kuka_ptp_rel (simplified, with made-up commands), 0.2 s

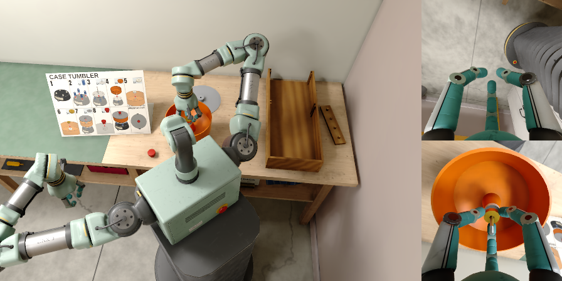R joints 122 47 -106 133 -99 98 -166, 346 -193 185, 0 0 -100, 79 62 0, 29, tips 0 -23 147, 20 11 147, -19 11 147. L joints 111 76 -100 137 -117 115 -63, 314 340 141, 0 1 -100, 8 -100 -1, 20, tips 0 18 147, 15 -9 147, -15 -9 146. Torso joints 343. Base. Camera -389 191 1238, 46 -31 -83, -58 -82 -2

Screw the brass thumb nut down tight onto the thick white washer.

R: PTP_REL {A1 -0.03, A2 0.01, A3 0.03, A4 0.00, A5 -0.02, A6 0.03, A7 0.50}
R: GRIP(10.9)
R: SET_thumb({thumb_x 0.0, thumb_y 4.1, thumb_z 0.6})
R: SET_index({index_x 1.2, index_y 1.7, index_z 0.2})
R: SET_middle({middle_x 3.3, middle_y -2.4, middle_z 0.6})
L: GRIP(19.8)
